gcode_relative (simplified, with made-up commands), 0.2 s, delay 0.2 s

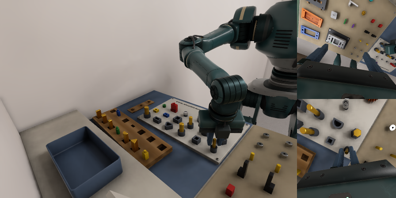R 521 -188 54, -24 -12 -96, -45 89 0, 19. L 523 98 271, 0 0 -100, 0 -100 0, 110. Base. Camera 959 -111 420, -72 -53 -44, -56 83 -8

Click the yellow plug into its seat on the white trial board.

T1 G91 G1 X2.0 Y0.9 Z22.5 A3.0 B-6.3 C-0.1 S18.6
